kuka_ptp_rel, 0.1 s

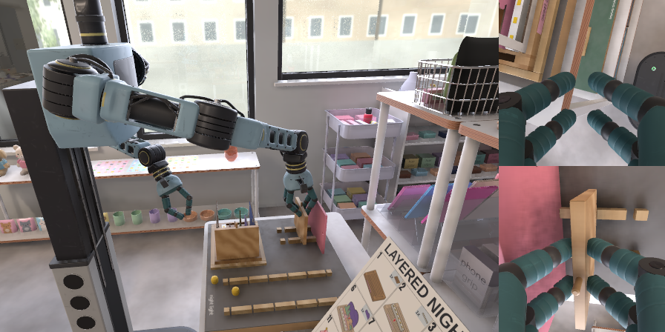R joints 74 9 -102 52 -101 63 49, 583 -65 128, 15 0 -99, -99 0 -15, 5, tips 19 -11 131, 19 10 131, -19 10 131, -19 -11 131. L joints -48 18 -32 129 -8 -43 42, 215 36 82, 43 -40 -81, -90 -22 -37, 9, tips 19 13 131, 19 -13 131, -19 -13 131, -19 13 131. Torso joints 929. Base. Camera 352 -891 637, 8 92 -39, 99 -10 -2

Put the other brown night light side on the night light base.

R: PTP_REL {A1 0.23, A2 0.18, A3 0.04, A4 0.40, A5 0.02, A6 0.20, A7 0.16}
R: GRIP(0.0)
R: SET_thumb({thumb_x 0.0, thumb_y 3.4, thumb_z -2.6})
R: SET_index({index_x 0.0, index_y -4.4, index_z -5.0})
R: SET_middle({middle_x 0.0, middle_y -4.4, middle_z -4.9})
R: SET_ring({ring_x 0.0, ring_y 4.3, ring_z -5.4})
L: GRIP(9.1)
